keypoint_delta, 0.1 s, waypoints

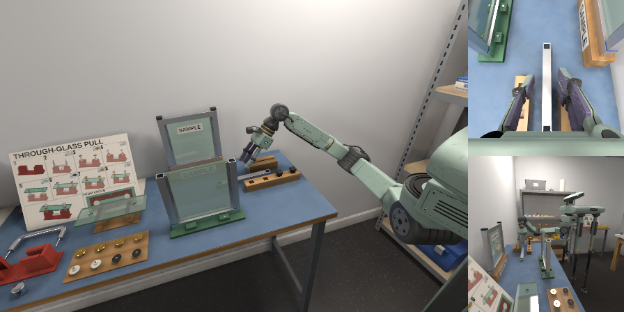R 14 512 788, -58 79 -18, -29 1 96, 42. Base. Camera 616, -4 52 85, 100 8 0

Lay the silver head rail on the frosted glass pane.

R501509500501501501501501501 B500500500
